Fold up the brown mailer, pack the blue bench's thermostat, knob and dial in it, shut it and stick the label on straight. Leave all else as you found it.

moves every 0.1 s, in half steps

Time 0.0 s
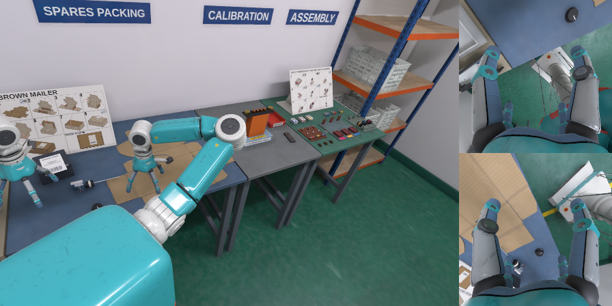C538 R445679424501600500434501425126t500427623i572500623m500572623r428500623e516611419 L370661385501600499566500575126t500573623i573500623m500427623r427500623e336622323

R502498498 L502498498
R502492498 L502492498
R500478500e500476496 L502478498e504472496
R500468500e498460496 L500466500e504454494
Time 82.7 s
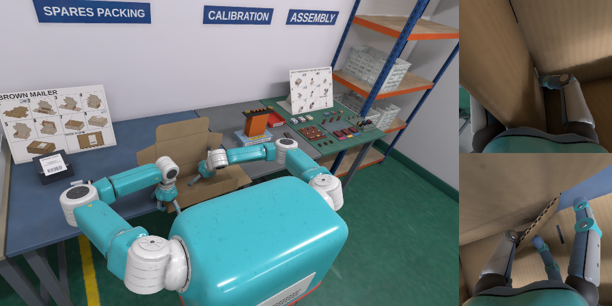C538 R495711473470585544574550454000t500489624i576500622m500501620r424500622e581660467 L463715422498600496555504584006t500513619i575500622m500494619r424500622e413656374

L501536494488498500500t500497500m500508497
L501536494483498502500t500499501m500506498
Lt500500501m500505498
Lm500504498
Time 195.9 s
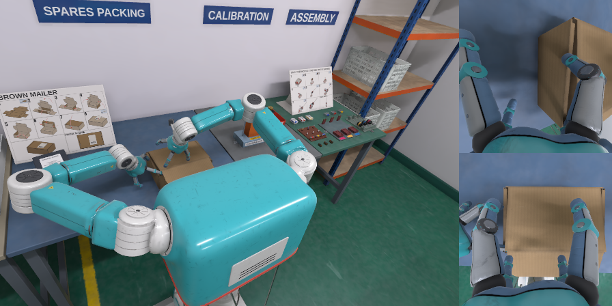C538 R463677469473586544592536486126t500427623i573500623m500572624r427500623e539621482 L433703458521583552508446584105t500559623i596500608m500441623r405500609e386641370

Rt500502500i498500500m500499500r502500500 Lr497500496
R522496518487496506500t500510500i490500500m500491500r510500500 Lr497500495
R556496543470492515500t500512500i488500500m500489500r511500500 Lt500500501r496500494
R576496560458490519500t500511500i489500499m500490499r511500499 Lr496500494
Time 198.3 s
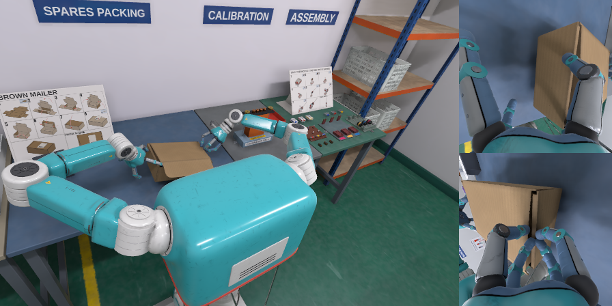C538 R497695502438569463578552465015t500479622i509500621m500508620r491500620e595655492 L432690459518584552507446584105t500560623i596500608m500441623r399500604e386634370

L493452512r495500492
L492452514r495500492
Rt500503500i496500499m500497499r503500499 L490454517r496500493
Rt500504499i495500498m500496498r504500498 L488456521r496500493
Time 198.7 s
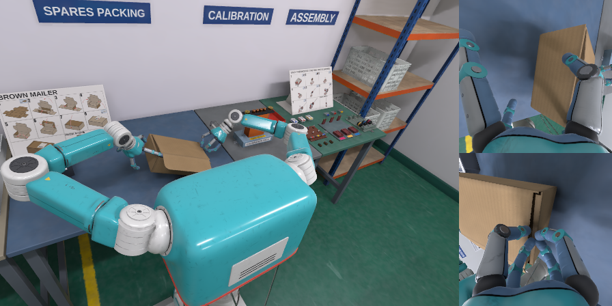C538 R496696502438569463578551465013t500481621i508500620m500508620r492500620e595655492 L430680463518584552507446584105t500560623i596500608m500441623r399500603e387630371

Rt500505498i494500497m500494497r505500497 L486460520r496500493
Rt500506498i492500496m500492496r507500497 L491470515r496500493
Rt500505498i491500495m500491495r508500496 L497486505r496500494
R500502496t500505499i490500495m500490495r508500496 Lr497500494
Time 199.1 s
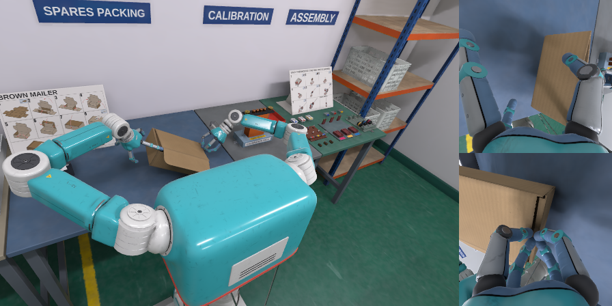C538 R496696502438569463579551465008t500485620i506500620m500507620r494500619e595655492 L428676465518584552507446584105t500560623i596500608m500441623r398500602e388628372

Rt500505498i489500494m500489494r509500495 Lr497500495
Rt500506498i488500493m500487493r511500494 Lr498500495
Rt500505498i488500492m500486492r512500493 Lr498500496
Rt500505498i487500491m500486491r513500492 Lr500500499
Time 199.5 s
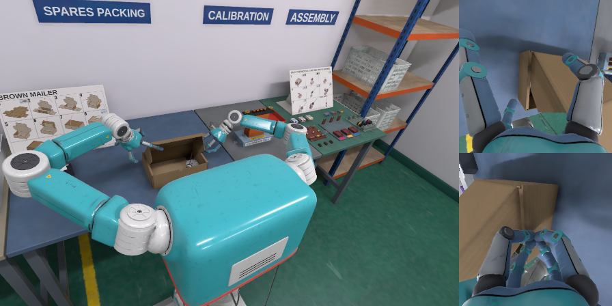C538 R496697501439570462579550465003t500490618i505500620m500507620r494500619e595655492 L428676465518583552507446584105t500560623i596500608m500441623r398500603e387628372

Rt500492505i508500503m500507503r493500504 Lr501500500
R501498498t500496505 Lr503500503
Rr493500503 Lr502500502
Rt500502502 Lr501500501
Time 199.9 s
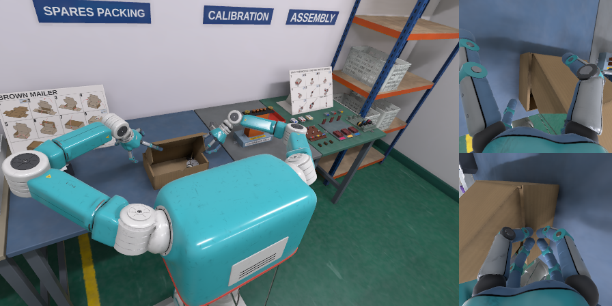C538 R496697501439570462579550465013t500486623i512500622m500513623r488500623e595655492 L428676465518584552507446584105t500560623i596500608m500441623r403500608e388628372

Rt500507497i490500495m500490495r510500495
R502496497t500503499i498500499m500497499r503500499 Lr499500499
Rt500500501i501500501m500501501r499500501 L502498497r499500499
Rt500498501m500504502
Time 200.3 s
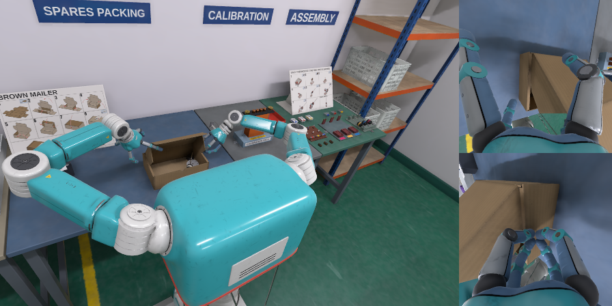C538 R497697501439570462579550465008t500489623i510500622m500510622r490500622e595655492 L429676465518584552507446584105t500560623i596500608m500441623r404500609e387628372

Rt500499501
Ri501500501
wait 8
R511490504 L488506477t500496500m500504500r500500499
R524482510503498502500 L476516458t500495500
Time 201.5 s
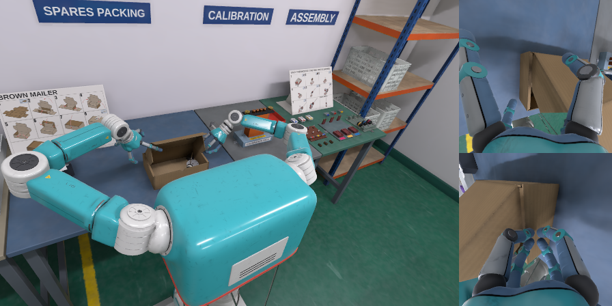C538 R497696502439570462579550465011t500488623i512500623m500512623r488500623e595655492 L427677464518584552507446584105t500559623i596500608m500441623r405500609e387628370

R530478509518486509500 L476526455500502500500m500504500
R530478509534472513500 L484536465t500497500m500505500
R530478509544464517500 L489548475500504500500m500505500
R527476502547460519500 L492554481t500498500m500505500
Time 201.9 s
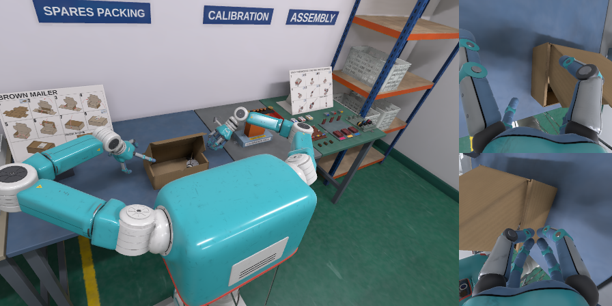C538 R504692504439572467578562492011t500488623i512500623m500512623r488500623e601652491 L423685456519583552508446584094t500554623i596500608m500447623r407500612e384631362

R526476492549458520500 L500554496500502500500t500498500
R523474486550458521500 L508550510t500497500
R516476477549458520500 L516546524499502502500t500501500m500502500
R510480471549458520500 L517542529t500494500i498500502m500511500r497500498
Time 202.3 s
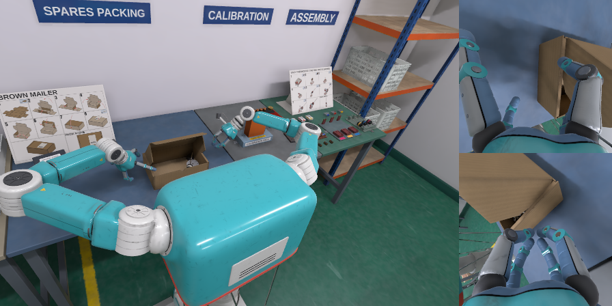C538 R508687501437574474563567540011t500488623i512500623m500512623r488500623e609651489 L425697457520584551510447584089t500552623i596500608m500450623r407500612e385638365

R508482467549458520500 L513532524502502501500t500498500i500500501m500500499r496500497
R506482466550460521500 L508524514t500494500i499500501m500507500r497500497e506512518
R505482465550460521500 L502518504t500501500i500500499m500495500r498500498
R506482466549458520500 L502512501r498500498
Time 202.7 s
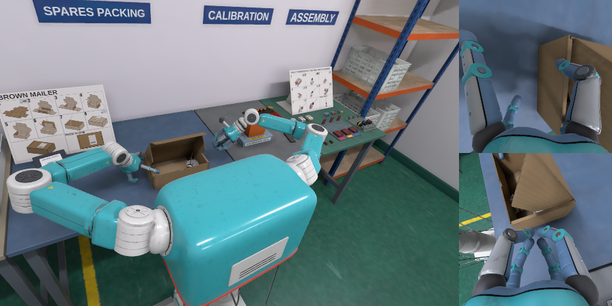C538 R509684494433572482534551579011t500488623i512500623m500512623r488500623e615650486 L427703461520583551511446583080t500548623i595500610m500455623r405500610e386641370

R505482468549458520500 Li502500498r498500499
R505484468549458520500 L499506497i502500498r498500499
R505484465549458520500 Li502500498r498500498
R505484465549458520500e522498487 Li502500498r500500499
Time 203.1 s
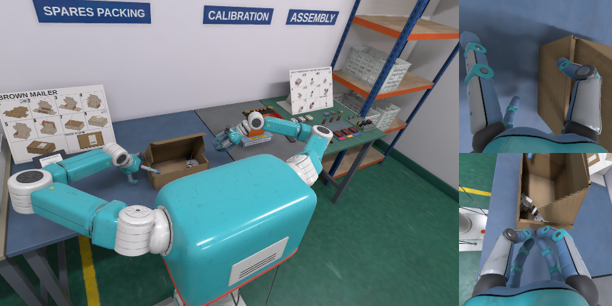C538 R510681487428568486499520598011t500488623i512500623m500512623r488500623e620650483 L426704462520583551510446584086t500550623i593500611m500450623r402500607e386642370

R505482468550460521500e522492487 Lr502500501
R505482468550460521500 Li502500498
R505484468549458520500 L499500497r502500502
R505484468549458520500 Lr503500502
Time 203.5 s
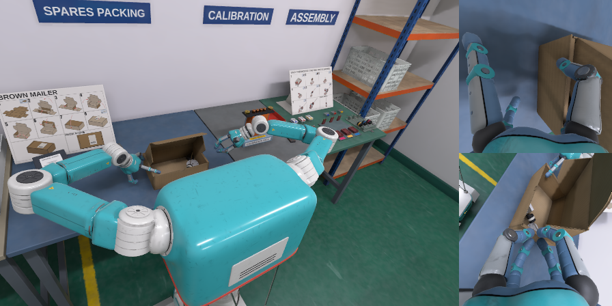C538 R511677480422561486468480593011t500488623i512500623m500512623r488500623e624649480 L427704461521583551510446584086t500550623i592500612m500450623r403500608e386642370

R505484468549458520500 Li504500496
R504484470547460519500
R501490482528476512500 Lr501500500
R499494495509492505500 Lr503500502
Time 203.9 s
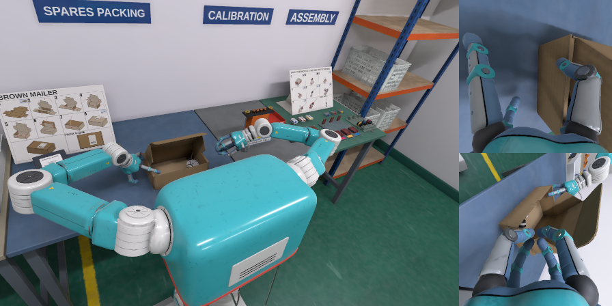C538 R512675475419556483451449571011t500488623i512500623m500512623r488500623e627651478 L427704461521583551510446584086t500550623i592500612m500450623r404500609e386642370

R499498497 Lr503500502
Lr503500501
Rt500499500r499500500 Lr503500501
Rt500491503i511500504m500508503r488500504 Lr503500501
Rt500471506i541500505m500528506r459500506 Lr503500501
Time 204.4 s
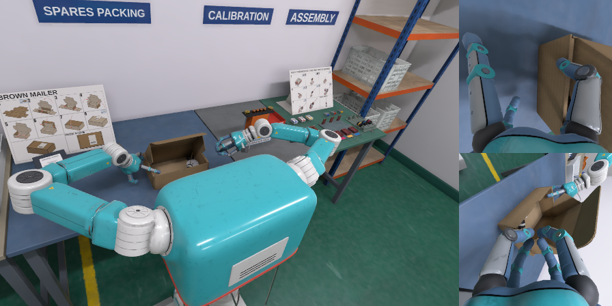C538 R512675474418555483451449570013t500487624i513500624m500513623r486500624e627651478 L427704461521583551510446584086t500550623i592500612m500450623r405500609e386642370

Rt500454504i563500497m500548504r437500498 Lr503500500
Rt500452499i568500487m500552498r433500487 Lr502500500
Rt500466495i547500485m500539494 Lr500500498
Rt500480494r475500487 Lr496500495
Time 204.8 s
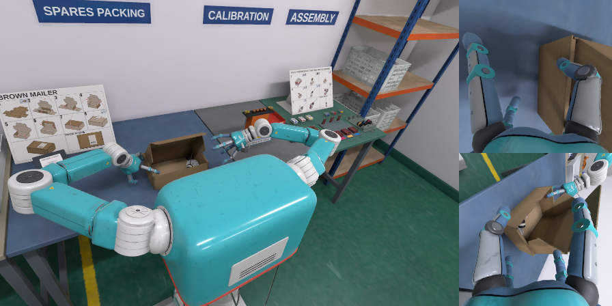C538 R512675474418555483450449570113t500436627i581500620m500563627r420500620e627651478 L426704462520583551510446584086t500550623i592500612m500450623r407500610e386642370

Ri511500493r489500492 Lr493500492
Ri508500494r492500494 Lr492500492
Ri506500495r492500494 Lr490500491
R498498496t500504500i505500495m500496500
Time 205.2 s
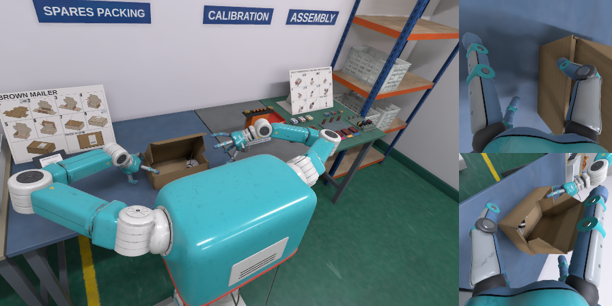C538 R512675474418555483451449570126t500428623i592500612m500572623r406500611e627651478 L427704461520584551510446584086t500550623i592500612m500450623r409500611e386642370

R484498484501506498500t500513500m500488500 L501504498
R469500467501510498500m500488500 L501506498r491500492
R459500459500512500500t500511500m500489500 L499506497
R458500461500514500500t500507500m500489500
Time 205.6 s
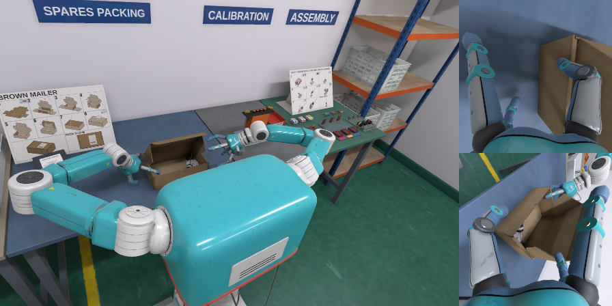C538 R506675469418556488455449573106t500440623i593500612m500560623r404500609e621653482 L427705461520583551510446584086t500550623i592500612m500450623r404500608e386643370

R460498462500514500500t500505500m500488500
R459498464500514500500t500505500m500489500 L501502498
R454498475500518500500t500505500m500489500
R452500487499522502500t500507500m500488500 Lr496500496
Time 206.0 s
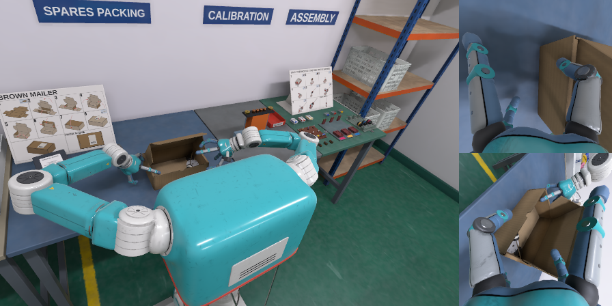C538 R496675462417556498463449578087t500447623i593500612m500548623r404500609e606663487 L427705461521583551510446584086t500550623i592500612m500450623r403500607e386643370

R450500491499522502500t500508500m500488500
R448498494500524500500t500508500m500488500 Lt500501499
R443500501500526500500t500508500m500488500 Lr497500497
R442500507500528500500t500508500m500488500 Lr498500498
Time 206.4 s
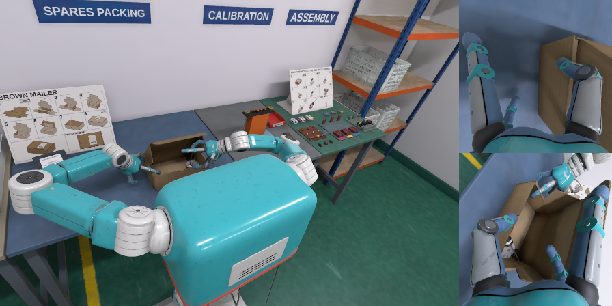C538 R484676462418555513479449583065t500456623i593500612m500534623r404500609e587671488 L426705461521583551510446584087t500550623i592500612m500450623r401500606e386643370

R440500511500530500500t500512500m500487500 Lr499500500
R442504512498530499500t500512500m500487500 Lt500500501
R460520520488524500500t500512500m500487500
R479536532478520501500t500513500m500487500 Lr505500505
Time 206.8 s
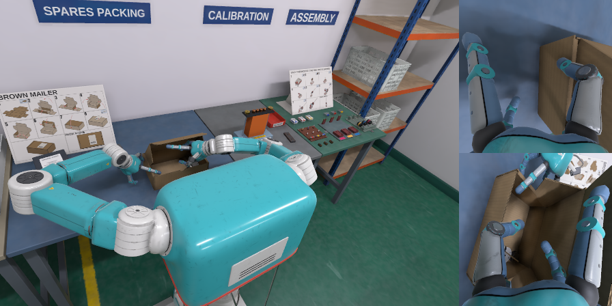C538 R472678466422556528497452588038t500469623i593500612m500520624r404500609e571675486 L426705461521583551510446584087t500550623i592500612m500450623r398500603e386643370

R485544540469518498500t500513500m500493500 Lr506500506
R484548542464516494500t500513500m500493499 Lr507500507
R490556540466516498500t500513499m500495499
R497556533475516503500t500504498m500491497 Lr507500506
